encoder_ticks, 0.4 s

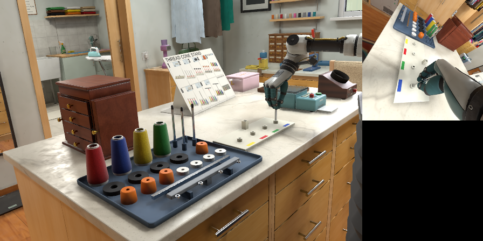R joints 6 64 81 98 -72 -62, 406 -503 83, 1 6 -100, 66 75 5, 0, tips 15 39 124, 23 53 125, 6 50 125, -10 42 59, -22 40 54. Torso joints 439. Base. Camera 181 734 416, 44 -85 -29, -89 -44 -7
2120,2771,2965,3166,1223,1345,0,15,39,124,23,53,125,6,50,125,-10,42,59,-22,40,54,439,0,0,2048

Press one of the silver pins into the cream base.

2126,2776,2965,3174,1218,1350,0,15,44,123,23,52,125,6,51,124,-10,42,60,-22,40,54,439,0,0,2048
